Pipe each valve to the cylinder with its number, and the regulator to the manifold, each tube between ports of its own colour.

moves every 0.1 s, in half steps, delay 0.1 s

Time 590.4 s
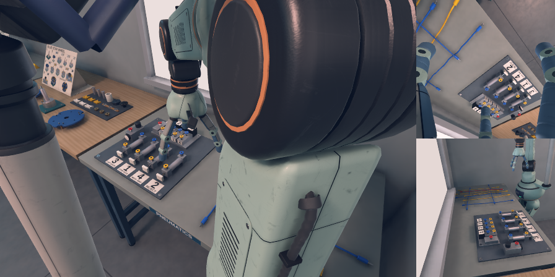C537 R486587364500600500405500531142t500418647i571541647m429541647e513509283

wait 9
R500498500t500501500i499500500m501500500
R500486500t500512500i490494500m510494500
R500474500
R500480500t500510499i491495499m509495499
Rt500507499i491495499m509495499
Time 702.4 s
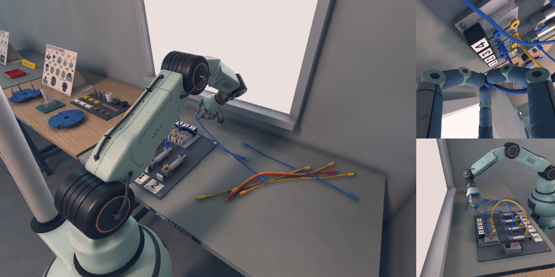C537 R486636477437573528424436495009t500490630i513503631m487507632e484552394

R467516488478512512500t500502500
R463518487483506509500t500502499i490499495m510495494
R456522486487500507500t500503499i489498494m511494493
R454526484489496506500t500504498i488498492m512493491
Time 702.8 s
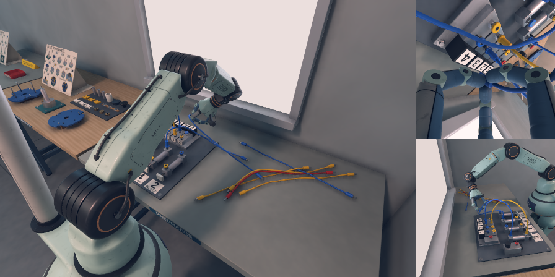C537 R479639474433571522430430512008t500491630i512502632m487507633e482552395

R460530484490494505500m513493491
R474524489494496503500i487498492
R490510496
R499502499
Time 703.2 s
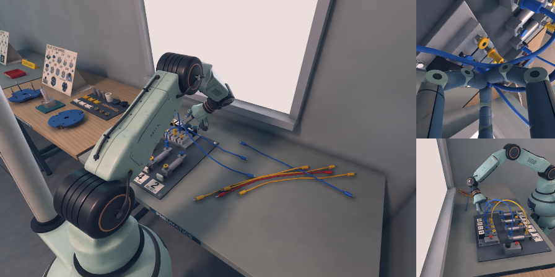C537 R470645471430570516432428515006t500493628i512501632m488507634e480554397

R500500500t500501501i489499494m512493492
Rt500500502i490500495m510494493
R503496500
R519472504506500497500m511494493
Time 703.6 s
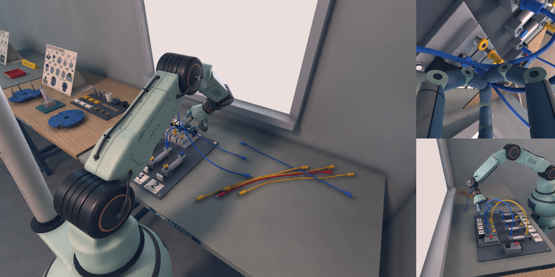C537 R470645471430569516432428515006t500493628i512501633m488507634e480554398

R534450507514500491500t500501501
R531456508519494488500
R519476506522486488500
R514486508524484487500
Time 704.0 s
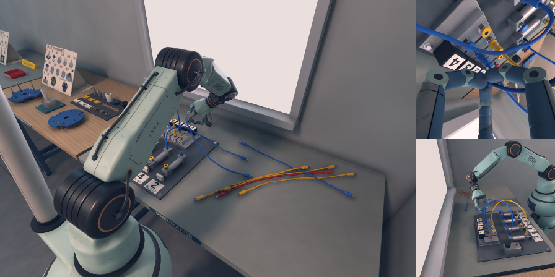C537 R475638472433572521428431507006t500493629i512501633m488507635e480549394

R513488509522484485500t500501500i489499493m511493491
R512488508522482485500t500502500i488499493m512493491
R513488509522482485500t500502499i487499492m513492490
R513490512522482485500t500503499i486498491m514492489
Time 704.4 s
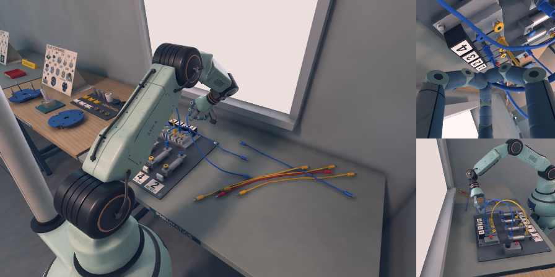C537 R478635474438574525422439486006t500494629i512501633m488507635e479546393

R512494514522482485500
R512496514521482484500
R512496514521480484500
R510496515519480485500
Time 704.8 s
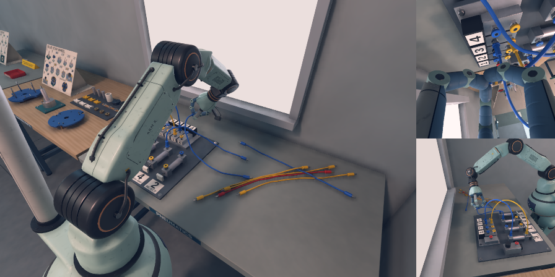C537 R481633477443577529419453465004t500495628i512499633m489506634e479545392

R509498517519482485500t500502499i487498492m511493492
R510500518521482484500
R509502517521480484500t500500504i493502501m502497502
R506502517518480484500m502497502
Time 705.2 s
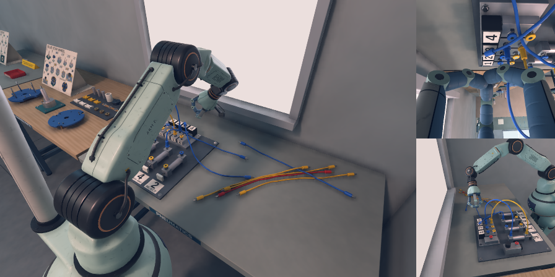C537 R484633481448578533421469447000t500495629i510500632m495505631e478545393

R506504520518480484500t500500503i495503499m500498501
R503504520518478484500t500502499i490499494m506495495
R503506517518480484500t500501499i491500495m505496496
R502502510510488490500m505496496
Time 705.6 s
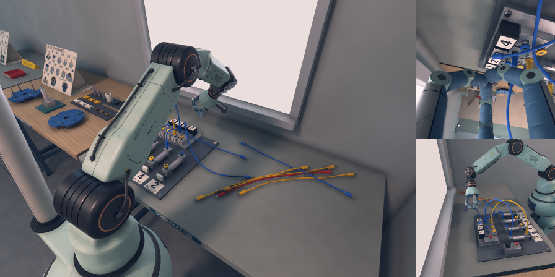C537 R485634485452580536428487432000t500495632i510501635m493505634e478546394

R500500503503496497500
hold
hold
hold
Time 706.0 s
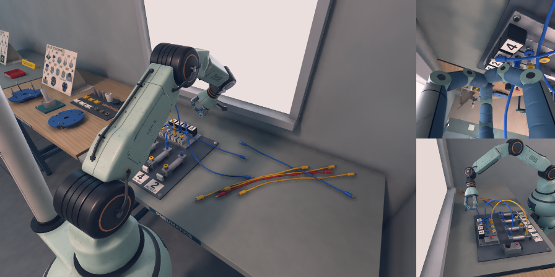C537 R485634486453580537431493428000t500495632i510501635m493505634e478547394

R502518460501516501500t500500499i493500495m504497496
R506538421503532503500t500496500i497502496m500499497
R508542404501536499500t500488501i505507498m492504499
R510542405498536493500t500482503i511510499m487507500
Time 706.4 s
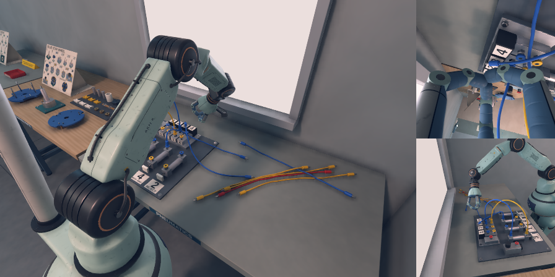C537 R486638478457579543423493436000t500494631i510501634m493505633e477540389

R513538410497534489500t500486501i511509500m488507500
R519538413492532485500
R523536414489532479500
R527530419488530478500t500501500i500501500m499500500
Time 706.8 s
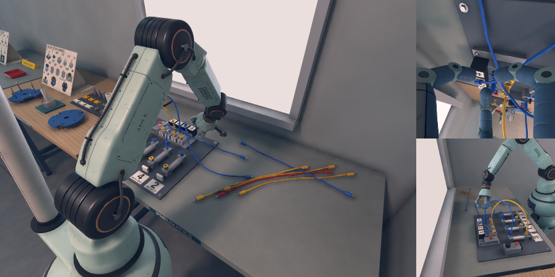C537 R490647458476583551409499459029t500477633i520511633m481511633e475529379

R533526424487526476500t500501500i499500500
R540522434485524475500
R546520436482524475500
R549518442481524474500
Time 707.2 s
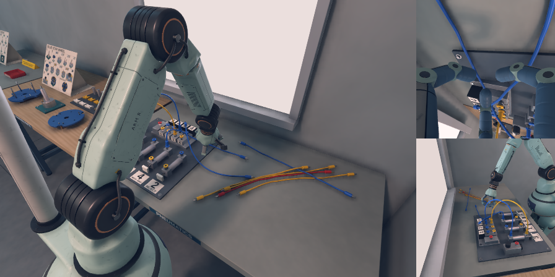C537 R498653441502589545403513478030t500477633i520512633m480512633e472524374

R552518445481522474500
R553518446481522474500
R556516446481522474500
R556514452481520474500
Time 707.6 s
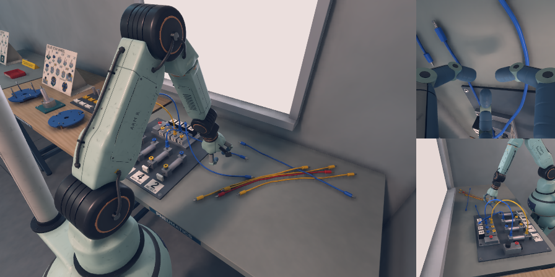C537 R511657428526592530405529492030t500477633i520512633m480512633e471523374

R551514457481518477500
R547512465482518481500
R542510470484516482500
R537508475485514486500
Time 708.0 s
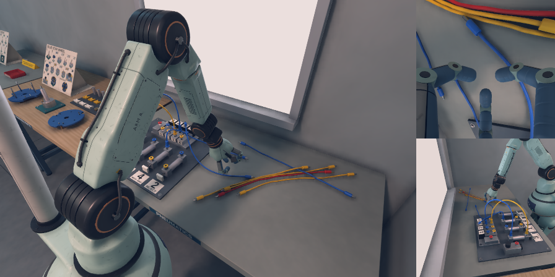C537 R523659416544589512410544500030t500477633i520512633m480512633e473526376

R535506475487512488500
R530506476490512490500
R519504485494508495500
hold
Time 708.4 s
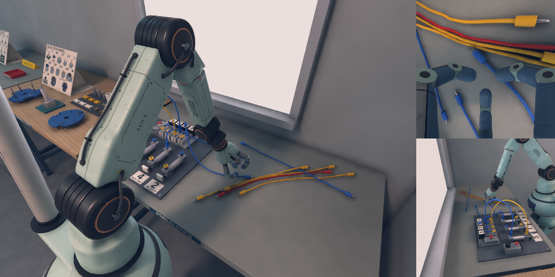C537 R530661410552585499415552504030t500477633i520512633m480512633e476529379

hold
hold
hold
R480510509t500497500i503501500m497501500
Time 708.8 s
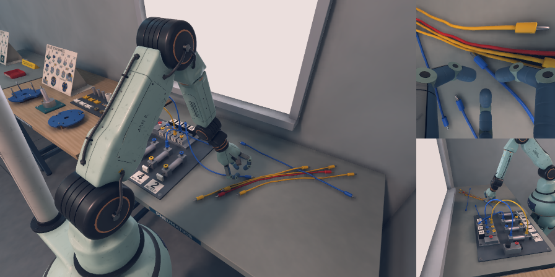C537 R531661409553585497415553505030t500477633i520512633m480512633e476530379

R464520515
R472534512m498501500
R490542505t500506500i496497500m504498500
R497532500t500506500i496497500
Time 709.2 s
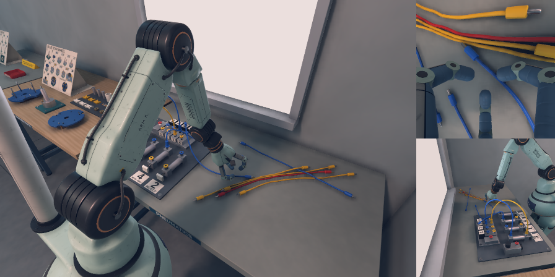C537 R526665412553585497415553505035t500475633i522513633m478512633e475533383

R496518499t500505500i495498500m505498500
R494510500t500503500i495498500m505498500
R494510500t500503500i495498500m504498500
R494512500t500503500i496499501m504499501
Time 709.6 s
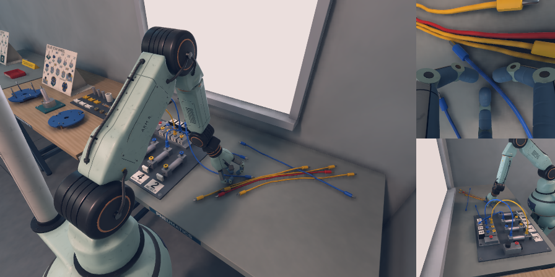C537 R525670412553585498415553505022t500481633i517508632m483509632e476536386

R494514500t500504500i495500501m505500501
R497514500t500504500i495501501m505501501
Rt500504500i494502501m506501501
Rt500505500i494502501m506502501
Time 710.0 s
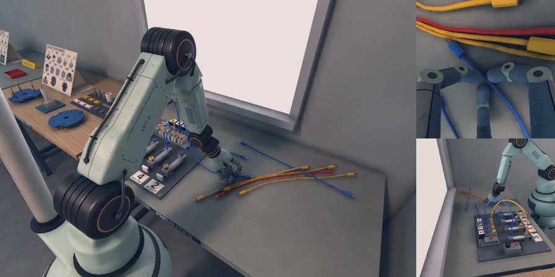C537 R524670412553585498415553505012t500485633i514503632m486503632e476536386

R501504499t500505500i494502501m506502501
R503470500499500499500t500505499i494502500m506501500
R503436500t500505500i494501500m506500500
R500444500t500505500i494498499m506498499
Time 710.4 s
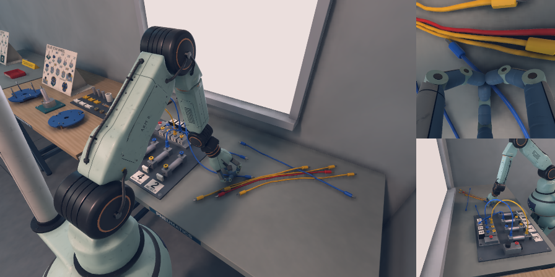C537 R524668412553585497415553504002t500491633i509503633m491504633e475534385

Rt500505500i493498499m506497499
Rt500507499i492497498m507497498
Rt500503498i495498496m504498497
Rt500506495i491496493m509496493
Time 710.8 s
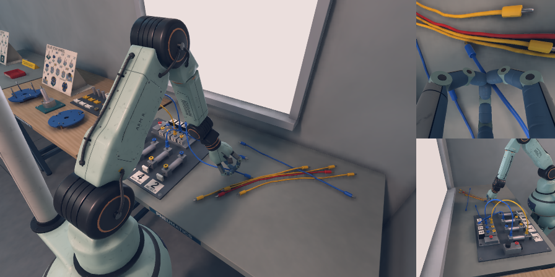C537 R524661412553585497415553504000t500494635i508504637m492504636e473530381

Rt500508494i488494491m512494491
Rt500509494i487493490m513493491
hold
hold
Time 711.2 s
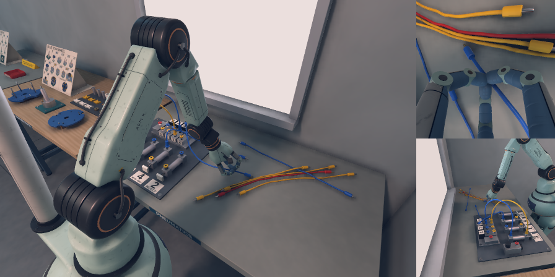C537 R524661412553585497415553504000t500495634i508504636m492504635e473530381

hold
hold
hold
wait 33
R503494497
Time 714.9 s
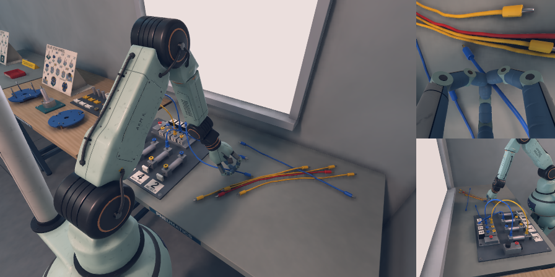C537 R524661412553585497415553504000t500495634i508504636m493504635e473530381

R517468488
R532440475500502500500
R541432465500506500500
R545438460500512500500
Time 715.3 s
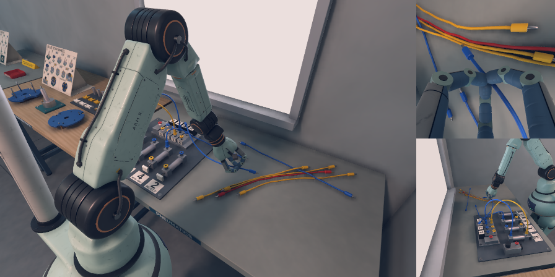C537 R529653408553585497415553505000t500495634i508503636m493504635e472525376

R551442457500514500500
R554450454500516500500
R559458449499516499500
R562466446499516499500
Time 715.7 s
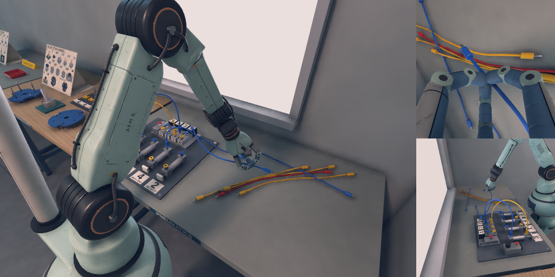C537 R540641398552585492416553515000t500495634i508503636m493504635e472519366

R563474444500516500500
R565478443500516500500
R563484441499516499500
R562488443499516499500
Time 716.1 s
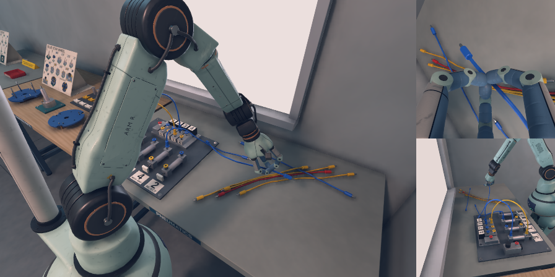C537 R554635385551585485419553525000t500495634i508503636m493504636e476517359

R562494443500514500500
R563500441500514500500
R565508440499516499500m513493490
R563516441499516499500
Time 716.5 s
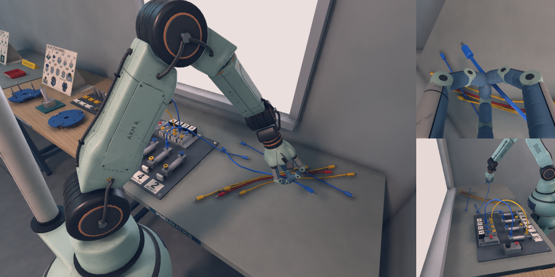C537 R568634372548585479422553534000t500495635i508503636m493504636e483519356

R561524444499516499500
R558532444499514499500
R555540447500514500500
R554546449501516499500
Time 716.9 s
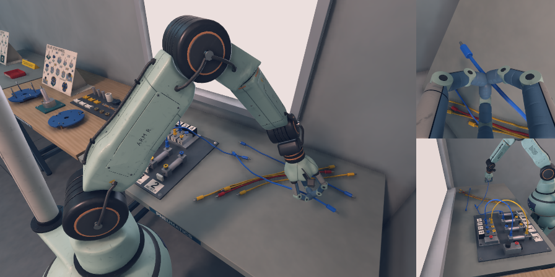C537 R581641360546585473426553542000t500495635i508503636m493504636e493526354

R551552455500516497500
R548556455499514499500
R545560458500512500500
R543562460500512500500
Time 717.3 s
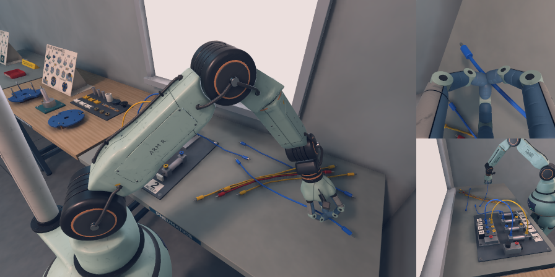C537 R592653349542585468432553550000t500495635i508503636m493504636e505536352

R536558468
R529554472
R522548477
R518540481
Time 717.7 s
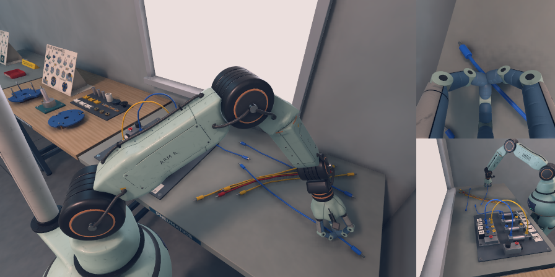C537 R600665343541585466434553553000t500495635i508503636m493504636e515548350

R510524490
R504508498
hold
hold
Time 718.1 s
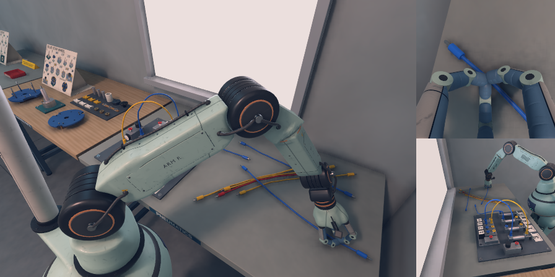C537 R602670341541585467434553553000t500495635i508503636m493504636e518553349

hold
hold
hold
hold
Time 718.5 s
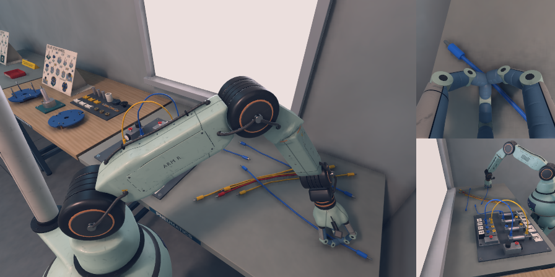C537 R602670341541585467434553553000t500495635i508503636m493504636e518553349

hold
hold
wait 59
R500498500
R500492500t500505495i489495492m510495492
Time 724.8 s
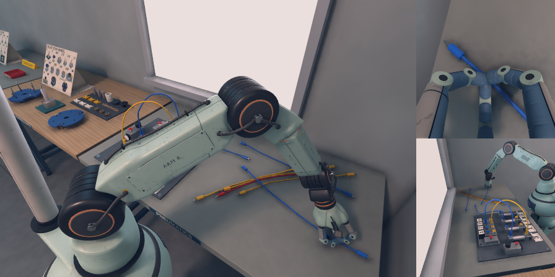C537 R602670341541585467434553553000t500495635i508503636m493504636e518553349

R499486501t500495498i499501495m500501495
R488480510500498500500t500485499i509507497m491506497
R474474522500496500500t500483500i512508498m488508498
R461470535501494501500t500488500i512508500m488507500
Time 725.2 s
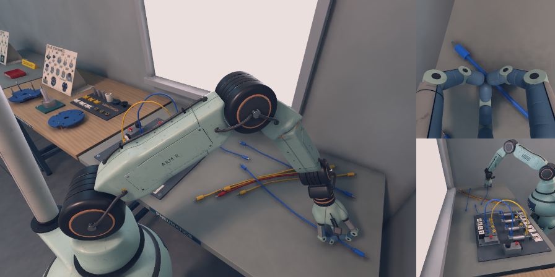C537 R600666342542585467433553552011t500485633i512506632m488506632e517550350

R451468550500490503500t500495499i506504500m494504500
R443472567499486504500
R437480578499482507500
R438488587499480507500
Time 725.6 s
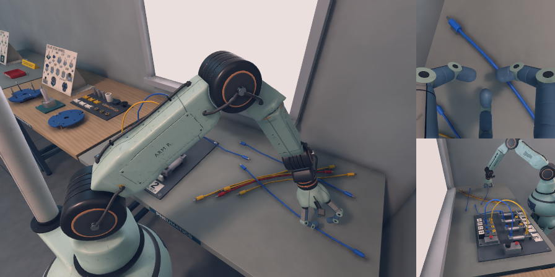C537 R589660355543586471428552546030t500477632i520512633m480512632e509541354

R439494591500480506500
R439498591500484506500
R441500592499486504500
R443502592497496503500
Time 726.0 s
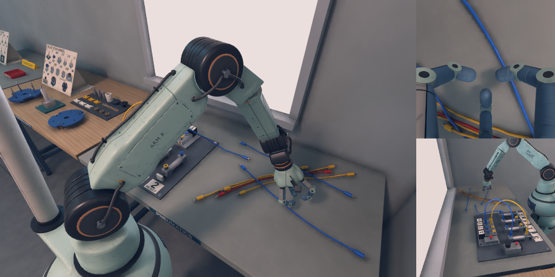C537 R575658375543587476420549535030t500477632i520512633m480512632e500537363

R443502592497506500500
R444502595497510500500
R444504595497512500500
R442504594497512497500
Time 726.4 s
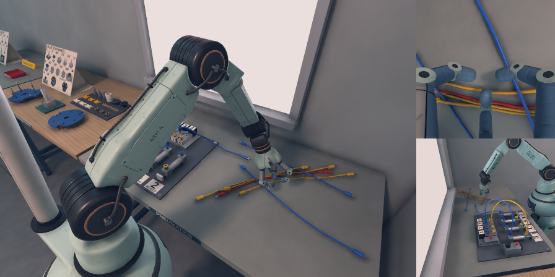C537 R562659395542586472422550537030t500477632i520512633m480512632e494538374

R443502592498512496500
R443504592500514497500
R445504594501514496500
R446504592503512494500
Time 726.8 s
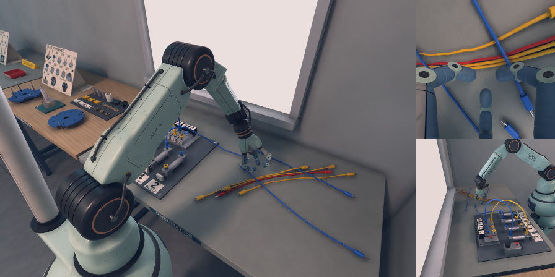C537 R549659416541585467427553544030t500477632i520512633m480512632e487544386

R446504589503508494500
R453504579503500497500
R462504566504492498500
R468506558506490500500
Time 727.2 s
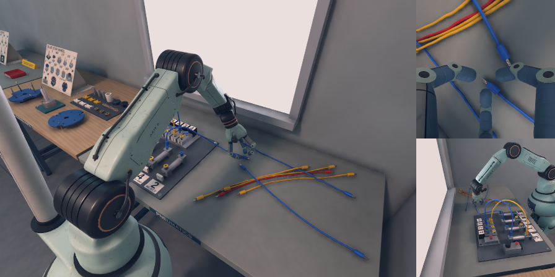C537 R538660434543584467431554547030t500477632i520512633m480512632e480551396

R473504549506490500500
R484504529
R496502510
hold
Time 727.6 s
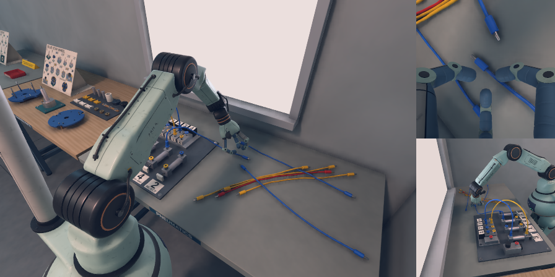C537 R533661443545585471428553545030t500477632i520512633m480512632e476554399

hold
R522516488500506497500
R543532477498512496500
R539540482499510499500
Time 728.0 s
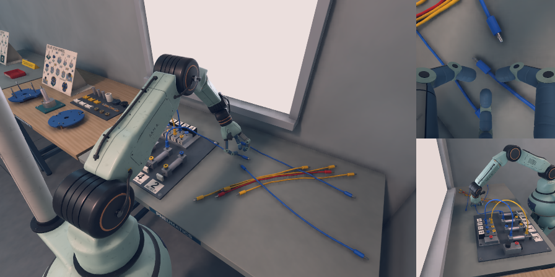C537 R537663441545584470430554547030t500477632i520512633m480512632e477555400

R520538491t500506500i496497500m504497500
R506526497
R501512499t500505500i496497500m504497500
R501510499t500503500i496498500m504498500
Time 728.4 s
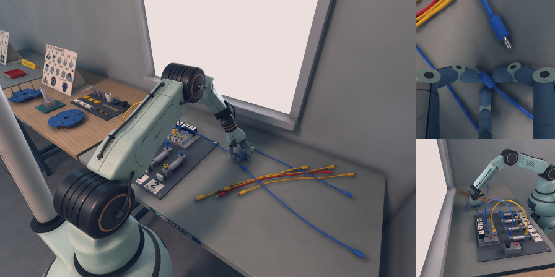C537 R541670440544584468432555549021t500482632i517509632m483509632e481562401

R501512499t500503500i496499500m504499500
Rt500498500i495499500m504499500
Rm504499501
Ri500502501m504499501
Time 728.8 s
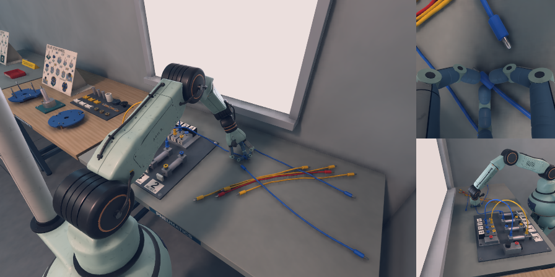C537 R541670440544584468432554549015t500483632i514506632m486506632e481562401

R501508499499500499500t500502500i497501499m502501499
R501502499t500504498i495501497m504501497
R501494499
R501484499t500503499i495499498m504500498
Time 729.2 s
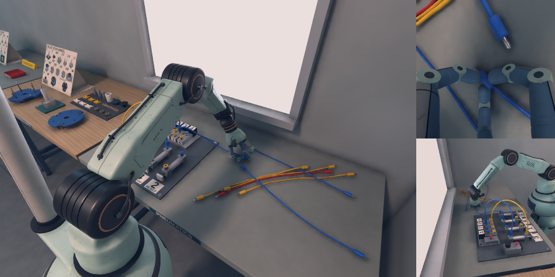C537 R541670440544584468432555549013t500484631i513506631m487505632e481562401

R500472500t500502500i495499498m505499498
R500462500i494498497m506498497
R500456500t500502499i493498496m507498496
R499472499i492497496
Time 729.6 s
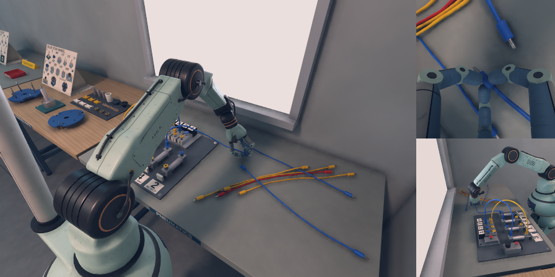C537 R541663440545584468432555549011t500486631i513506632m487505632e481558399

Rt500502499i492497495m508497495
Rt500502499i491497494m509497494
Ri490497494m510497494
Rt500502499i490497493m511497493
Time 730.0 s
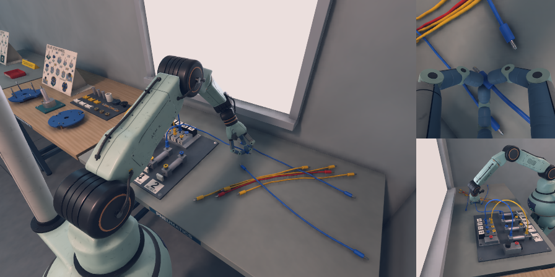C537 R541661440545584468432555549010t500488629i512505632m487505632e480556399

Ri489496493
Rm512497492
hold
Rt500501501i488497492
